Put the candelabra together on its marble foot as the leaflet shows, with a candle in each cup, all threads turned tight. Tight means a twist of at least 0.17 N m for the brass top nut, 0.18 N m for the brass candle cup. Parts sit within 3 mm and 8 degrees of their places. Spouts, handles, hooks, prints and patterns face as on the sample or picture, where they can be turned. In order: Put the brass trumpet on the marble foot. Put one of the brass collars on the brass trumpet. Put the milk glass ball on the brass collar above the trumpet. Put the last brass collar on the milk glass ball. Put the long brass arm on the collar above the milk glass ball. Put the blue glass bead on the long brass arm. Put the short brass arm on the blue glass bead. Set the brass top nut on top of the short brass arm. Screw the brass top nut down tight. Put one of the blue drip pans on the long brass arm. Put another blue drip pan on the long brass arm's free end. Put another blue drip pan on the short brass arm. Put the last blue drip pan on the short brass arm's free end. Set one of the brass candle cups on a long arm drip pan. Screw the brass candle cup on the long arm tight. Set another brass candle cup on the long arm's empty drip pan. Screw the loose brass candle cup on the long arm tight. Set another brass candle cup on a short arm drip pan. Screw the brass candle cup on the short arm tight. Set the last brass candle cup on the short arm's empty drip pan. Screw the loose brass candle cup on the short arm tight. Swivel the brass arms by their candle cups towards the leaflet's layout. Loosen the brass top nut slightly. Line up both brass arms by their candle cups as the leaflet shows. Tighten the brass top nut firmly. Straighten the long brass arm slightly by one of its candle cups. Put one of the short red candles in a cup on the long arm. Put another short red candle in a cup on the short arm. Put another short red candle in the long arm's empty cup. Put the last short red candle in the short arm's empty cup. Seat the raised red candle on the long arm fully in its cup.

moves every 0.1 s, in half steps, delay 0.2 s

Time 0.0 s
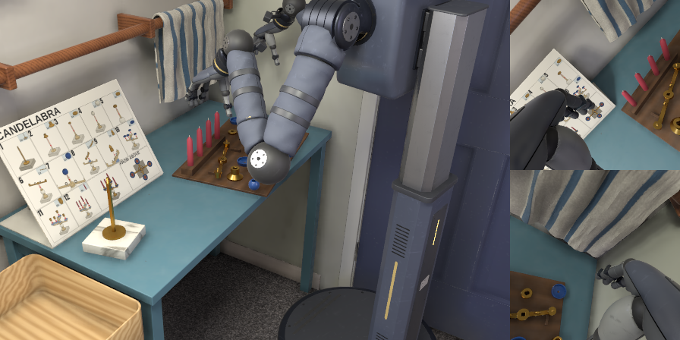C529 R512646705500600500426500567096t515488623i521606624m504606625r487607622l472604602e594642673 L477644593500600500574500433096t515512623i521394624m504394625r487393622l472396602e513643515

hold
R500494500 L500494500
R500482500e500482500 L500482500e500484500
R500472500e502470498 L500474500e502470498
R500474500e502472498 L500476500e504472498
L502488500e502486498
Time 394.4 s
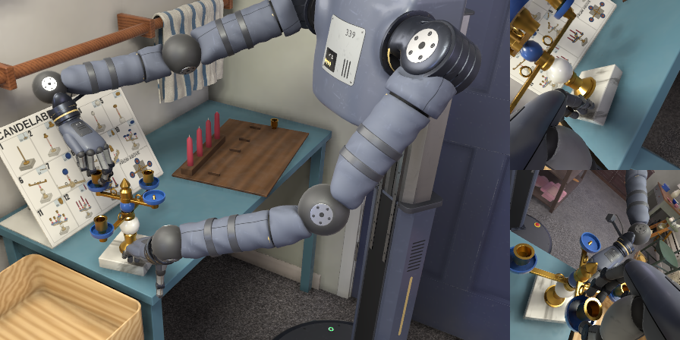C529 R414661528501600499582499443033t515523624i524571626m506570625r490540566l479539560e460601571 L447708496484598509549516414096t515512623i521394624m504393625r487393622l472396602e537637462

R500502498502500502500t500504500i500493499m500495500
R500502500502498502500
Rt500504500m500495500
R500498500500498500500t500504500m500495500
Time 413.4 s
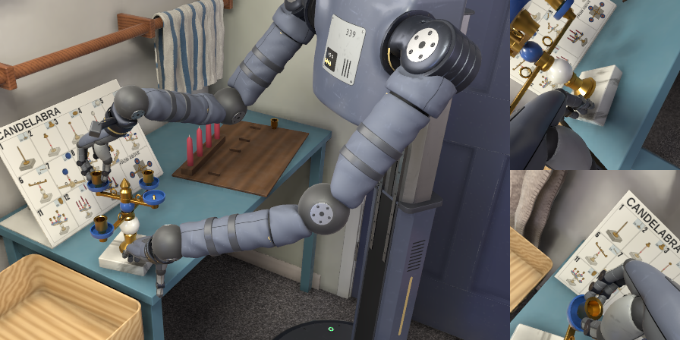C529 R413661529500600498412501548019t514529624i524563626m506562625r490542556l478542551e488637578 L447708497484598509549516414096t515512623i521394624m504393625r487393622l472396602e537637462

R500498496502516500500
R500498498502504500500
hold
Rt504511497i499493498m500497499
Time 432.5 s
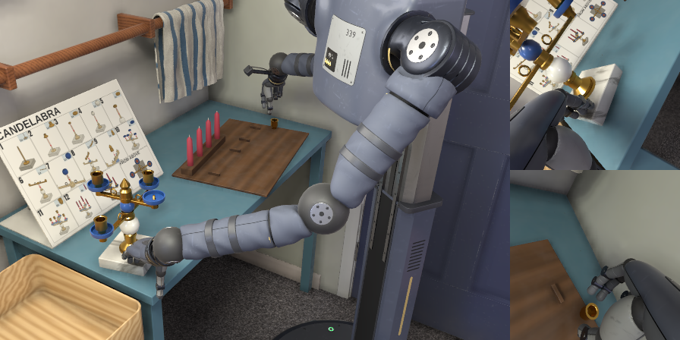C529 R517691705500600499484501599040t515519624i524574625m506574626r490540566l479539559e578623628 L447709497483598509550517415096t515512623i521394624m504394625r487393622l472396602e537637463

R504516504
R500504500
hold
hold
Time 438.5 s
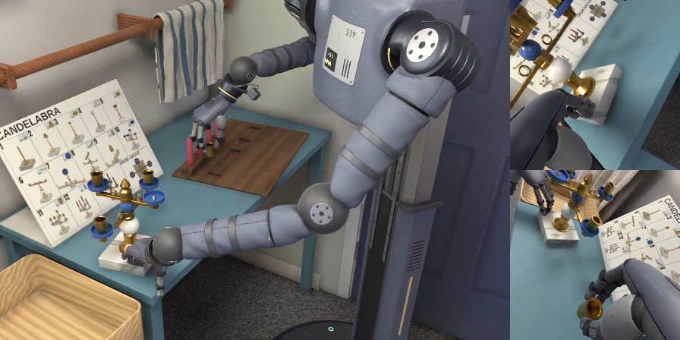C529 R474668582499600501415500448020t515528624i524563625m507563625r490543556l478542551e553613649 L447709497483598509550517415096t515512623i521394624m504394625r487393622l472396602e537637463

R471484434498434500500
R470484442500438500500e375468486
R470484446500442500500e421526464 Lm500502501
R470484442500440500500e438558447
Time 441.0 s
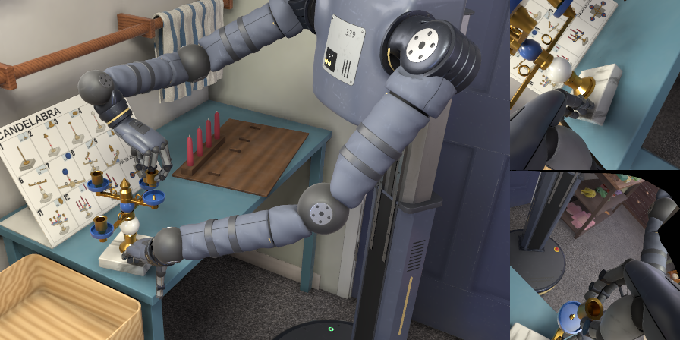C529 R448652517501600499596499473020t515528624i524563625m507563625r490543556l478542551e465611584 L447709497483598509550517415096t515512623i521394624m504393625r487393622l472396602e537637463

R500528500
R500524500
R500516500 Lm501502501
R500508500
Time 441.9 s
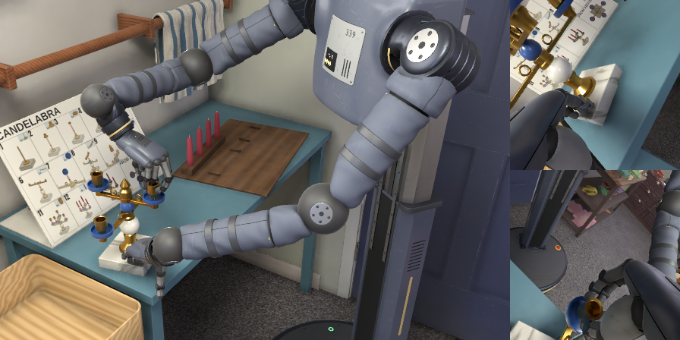C529 R448660517501600499596499473020t515528624i524563625m507563625r490543556l478542551e466614584 L447709497483598509550517415096t515512623i521394624m504393625r487393622l472396602e537637463

R498506498502504500500 L502498498
R500504498502528500500 L500496500
R500502500500556502500 L500494500
R500502500500580502500
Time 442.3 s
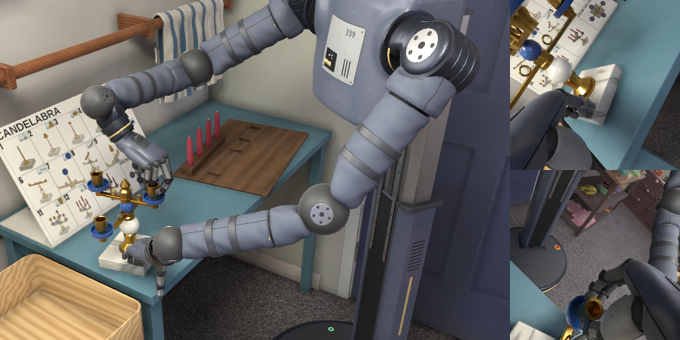C529 R448661517501600500595499469020t515529624i525563625m507563625r490543556l478542551e466614584 L447709497484598509550516415096t515512623i521394624m504395626r487393622l472396602e537637462

R498502500500598500500 Lm500498499
R498502500498606500500
R498502500500606500500
R498502500500604500500 Lm500499500
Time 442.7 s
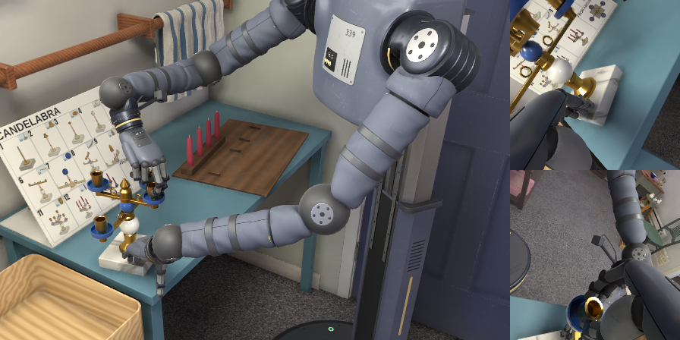C529 R448661517500600500557500418020t515529624i525563625m507563625r490543556l478542551e472619597 L447708497484598509550516415096t515512623i521394624m504395626r487393622l472396602e537637462

R498502500500604502500
R498502500500602502500
R498502498500602502500
R498502498500604500500
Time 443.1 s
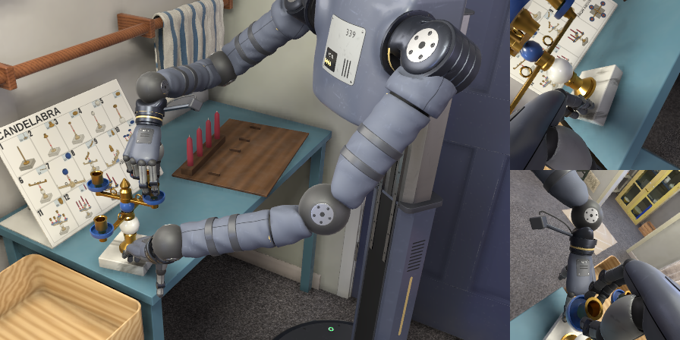C529 R448661517500600500482500402020t515528624i525563625m507563625r490543556l478542551e481624611 L447708497484598509550516415096t515512623i521394624m504394625r487393622l472396602e537637462

R498502500500606500500
R498502500500608500500i498493498m499495498
R498502500500606500500
R498502500502592500500
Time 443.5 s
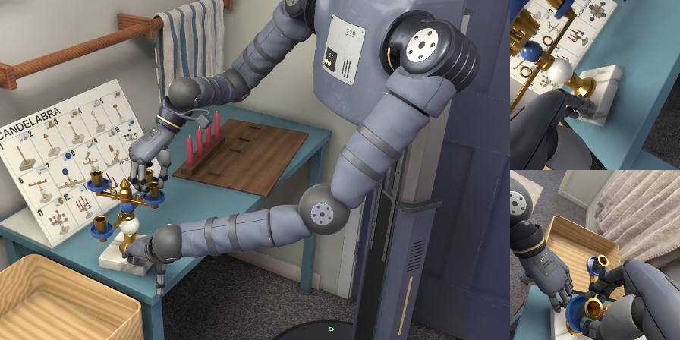C529 R448661517500600500417500444020t515528624i524563625m507563625r490543556l478542551e490634607 L447708497484598509550516415096t515512623i521394624m504394625r487393622l472396602e537637462

R498502500504574500500
R498502500502546500500
R498502500502518500500
hold
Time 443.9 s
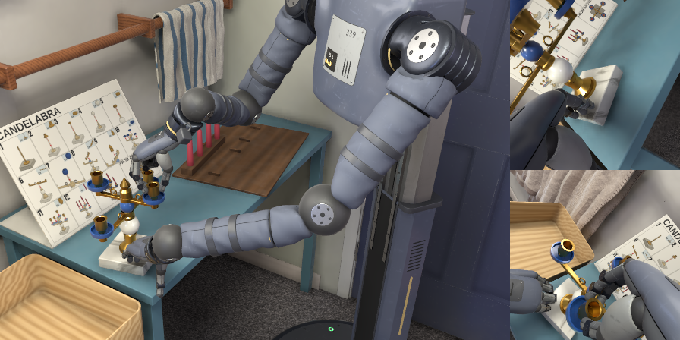C529 R448661517500600499400500503020t515528624i524563625m506563625r490543556l478542551e497642589 L447708497484598509550516415096t515512623i521394624m504394625r487393622l472396602e537637462

hold
Rt502512497i499494498m500496499
R498502500502492498500t501505499i500498499m500498499
R498502500502468500500t500499500i500501500m500501500
R498502500500440500500t500498500i500502500m500502500
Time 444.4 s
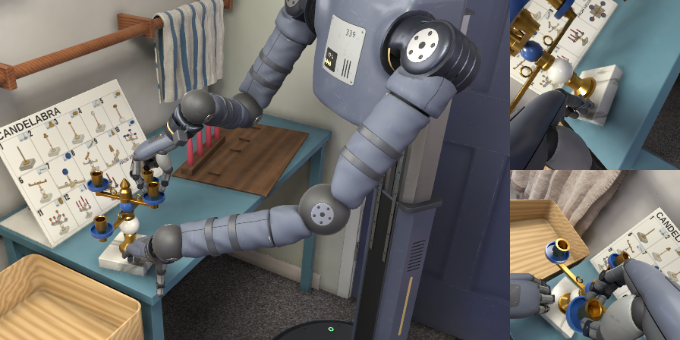C529 R448661517499600500400499508020t514528624i524563625m506563625r490543556l478542551e498643586 L447708497484598509550516415096t515512623i521394624m504394625r487393622l472396602e537637462

R500502500500412498500t500498500i500504500m500504500
R500502500502394498500t500497500i500504500m500504500
R500500500500386500500
R502500500498384500500
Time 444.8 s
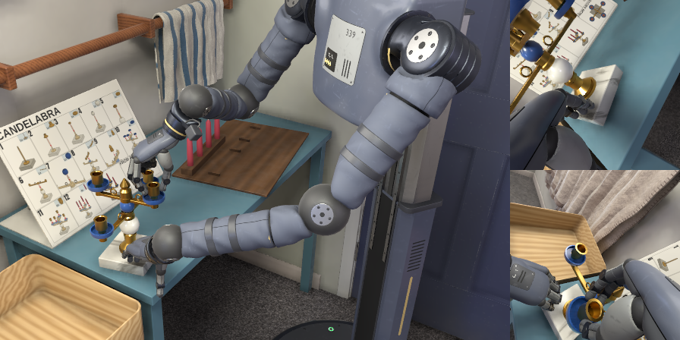C529 R448661516500600500406500466025t515525624i524565625m506565625r490543556l478542551e495640598 L447708497484598509550516415096t515512623i521394624m504394625r487393622l472396602e537637462

R502498500498388498500t500501500i500502500m500502500r500500503l500499503
R500498500498394498500t500501500i500502500m500502500r500499504
R502498498498392498500i500502500r500497504l501498506e436434497
R502498500498390498500m501501500r500498505l500499503e434436475
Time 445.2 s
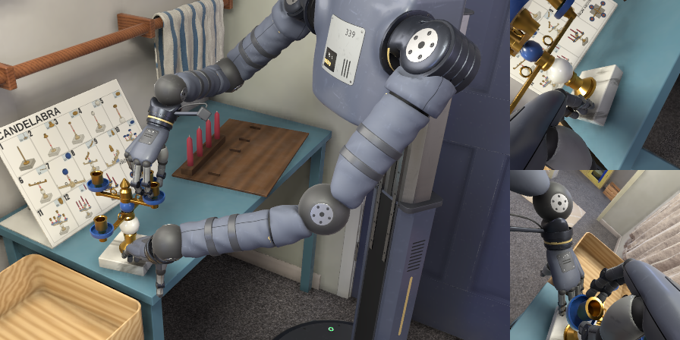C529 R448661517499600501463501407030t515523624i524568625m506568625r490542557l478542551e484626612 L447708497484598509550516415096t515512623i521394624m504394625r487393622l472396602e537637462

R498498502498390500500r500500504l500500503
R500498500498388498500r500500504l500500502
R500498498500386498500
R500498498500386500500r500500502
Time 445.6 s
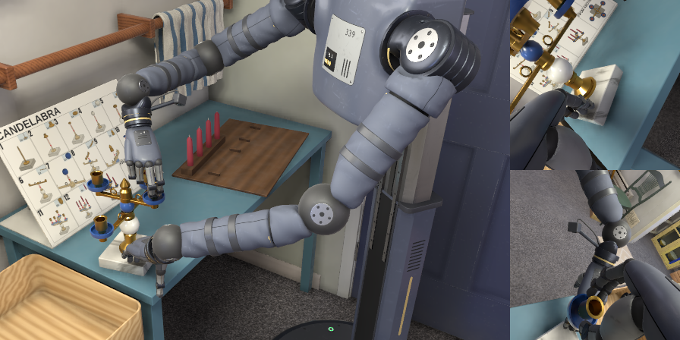C529 R448661517499600500543500410031t515524624i524570625m506570625r490540563l478540557e472615606 L447708497484598508550516415096t515512623i521394624m504394625r487393622l472396602e537637462

R502498498500398500500l501499502
R502498500502418498500
R500498502502448498500
hold
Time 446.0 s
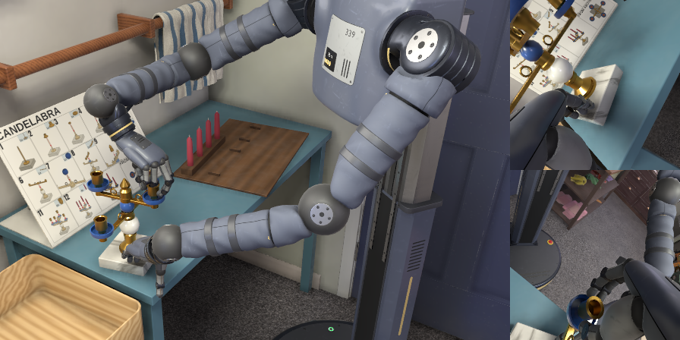C529 R448661517500600499596500470031t515524624i524570625m507570625r490540565l478540559e465611586 L447708497484598509550516415096t515512623i521394624m504394625r487393622l472396602e537637462

hold
hold
hold
hold
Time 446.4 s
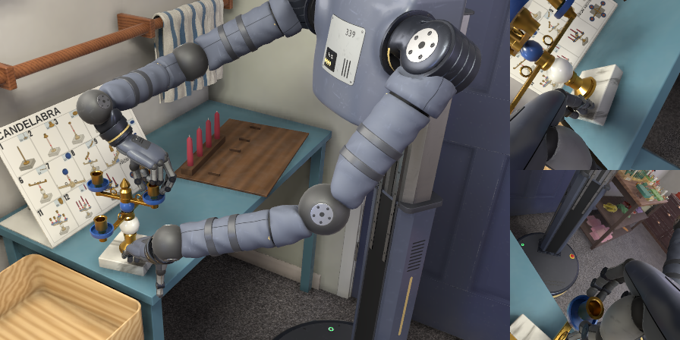C529 R448661517501600500600499493031t515524624i524570625m507570625r490540566l479539560e463609580 L447708497484598509550516415096t515512623i521394624m504394625r487393622l472396602e537637462

hold
R502500498
hold
hold
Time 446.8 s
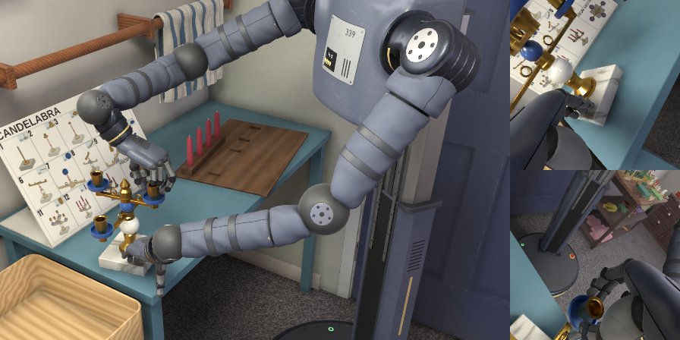C529 R448661517501600500600499493031t515524624i524570625m507570625r490540566l479539560e463609580 L447708497484598509550516415096t515512623i521394624m504394625r487393622l472396602e537637462

R502498500500498502500t500501500m500499500
Rt500505500i500496500m500496500
R500498502500498502500
Rt500504500i500496500m500496500
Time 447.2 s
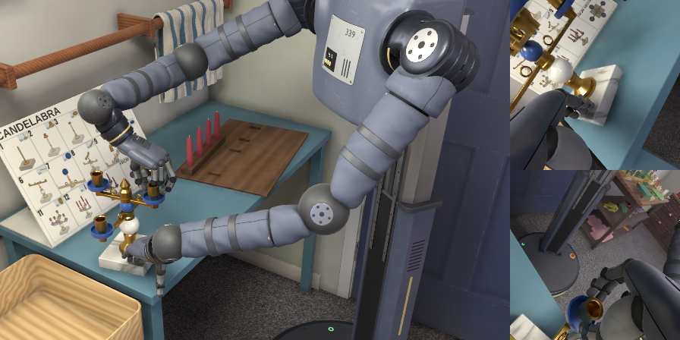C529 R449661517500600500600500494030t515524624i524570625m507569625r490540566l479539560e463609580 L447708497484598509550516415096t515512623i521394624m504394625r487393622l472396602e537637462

R500500500t500499500i500496500m500496500
R500500500500504500500i500496500m500496500
R500500500500530500500i500498500m500501500
R500500500500560500500t501506499m499499499l500500499e508512551
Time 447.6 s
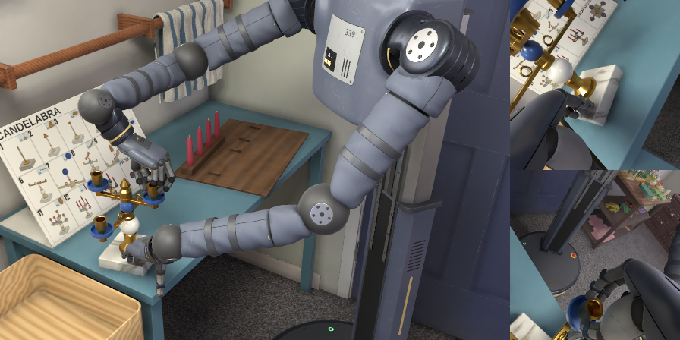C529 R448661517499600500600501494023t515527624i524565625m507565625r490540566l479539560e463609580 L447708497484598509550516415096t515512623i521394624m504394625r487393622l472396602e537637462

R500500502500586500500t501511498i499498499m499497499r500500497l500500497
R500500502500604500500t501512498i499497499m500496499l501500497
R502500500498612500500t502512497i499495498m500495498r500500497
R502500500498614500500t502512497i499494498m500494498r500500497l501501497
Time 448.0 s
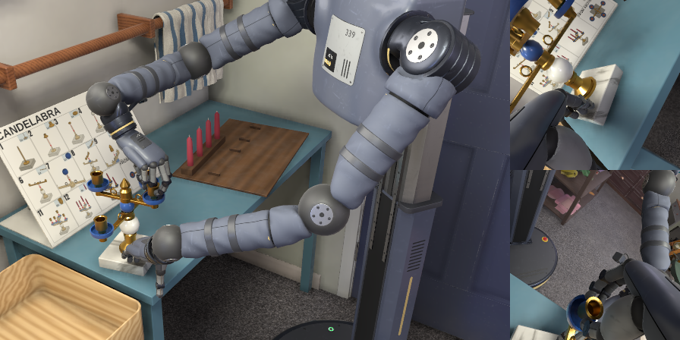C529 R448661517499600501584501446021t514528624i524564625m506564625r490540564l479539558e465612590 L447708497484598509550516415096t515512623i521394624m504394625r487393622l472396602e537637462

R502500500500612500500i499493498
R504500498500610500500r500500497l500500498e558544551
R502500498498606502500r500500497l500500498e577576518
R502500498498606502500i499494499l500500498e570572497
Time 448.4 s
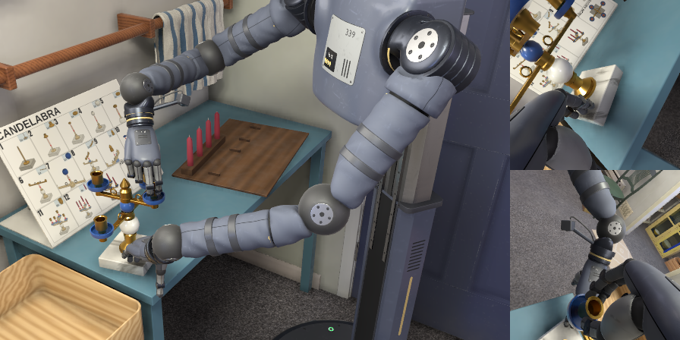C529 R448661517500600501524501403020t514529624i524564625m506564625r491540561l479540555e474616609 L447708497484598509550516415096t515512623i521394624m504394625r487393622l472396602e537637462

R502500498500608500500
R500500498500612500500r499501498l500501498
R500500498502616502500
R500500498502616502500
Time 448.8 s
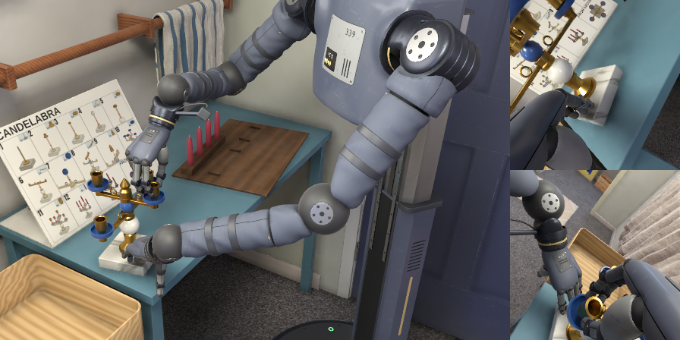C529 R448661517501600500438501422020t514529624i524564625m506564625r491540558l479540553e488630610 L447708497484598509550516415096t515512623i521394624m504394625r487393622l472396602e537637462

R500500498502602500500i499494498r500502499l500501499
R500500498502582500500
R500498498502552500500
hold
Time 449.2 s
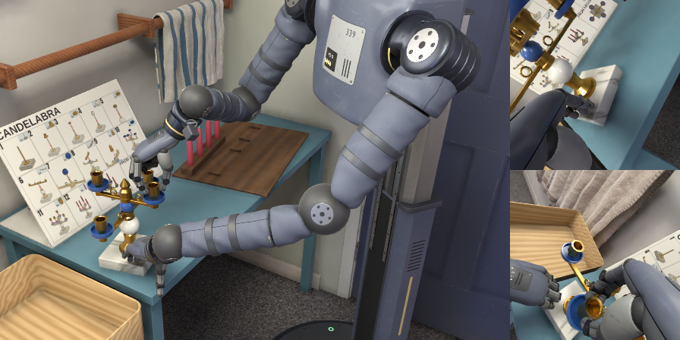C529 R448661517501600499400501490020t514528624i524564625m506563625r490542556l478541551e497642593 L447708497484598509550516415096t515512623i521394624m504394625r487393622l472396602e537637462

R500500500502504500500
Ri499495499
Rt501508498i499497499m500497499
Rt500503499i500499499m500499499
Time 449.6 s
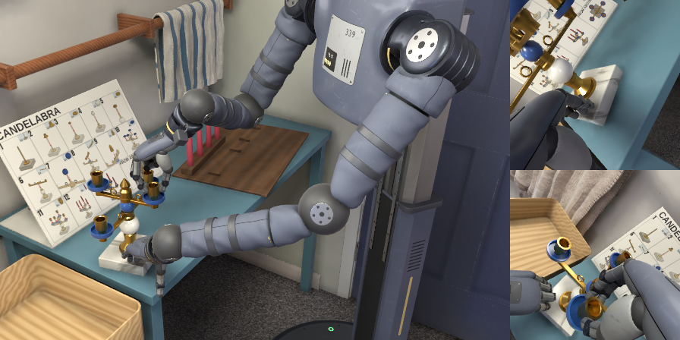C529 R448661517501600500400501506020t514528624i524564625m506563625r490543556l478542551e499643586 L447708497484598509550516415096t515512623i521394624m504394625r487393622l472396602e537637462

R500500500500496500500t500499500i500500499m500501500
R500500500500476500500t500499500i500501500m500502500
R500498500500450500500t500498500i500503500m500503500
R500500500500422500500t500496500i500504500m500504500
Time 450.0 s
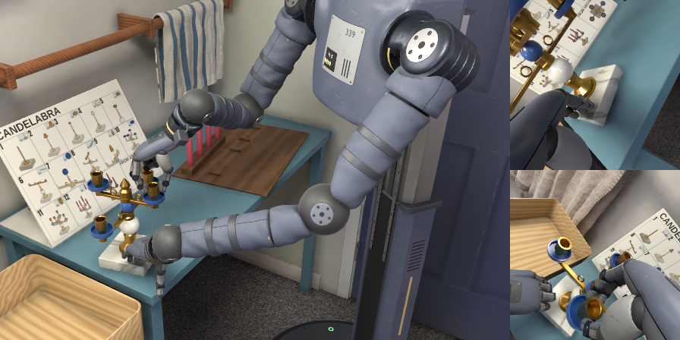C529 R448661517501600500400501505022t514527624i524564625m506564625r490543556l478542551e499643586 L447708497484598509550516415096t515512623i521394624m504394625r487393622l472396602e537637462

R500502500500400500500
R502500502500388500500t500498500i500503500m500503500r500500503l500499503
R500498502498386500500t501500500r500499504
R500498500498390498500r500498507l501498506
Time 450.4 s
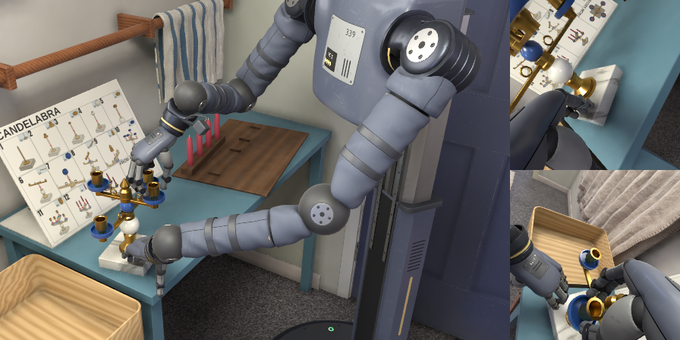C529 R448661516500600502418501442030t514523624i524568625m506569625r490543556l478542551e494638600 L447708497484598509550516415096t515512623i521394624m504394625r487393622l472396602e537637462

R500498500498394498500l500499503
R498498500498394498500r500501503
R498500500498392500500r500500502l500500502
R500500500498390500500r500500502
